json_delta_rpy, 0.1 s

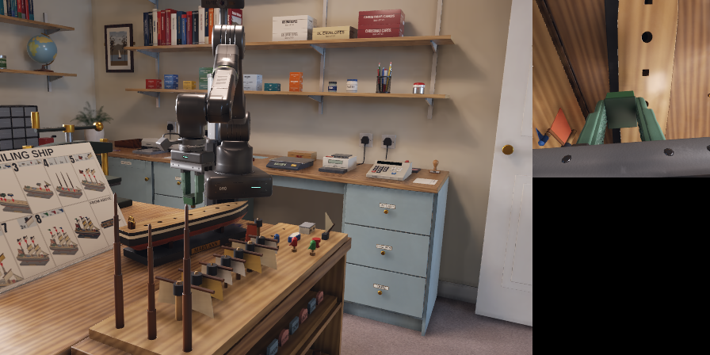R 649 -252 146, -1 1 -100, -81 -59 0, 33. Base. Camera 1761 -411 403, -94 30 -18, 30 95 3

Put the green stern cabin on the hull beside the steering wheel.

{"arm": {"position": {"x": 5.9, "y": -21.8, "z": 1.2}, "rotation": {"roll": 0.0, "pitch": -0.1, "yaw": -0.6}, "grip": 0.21}}
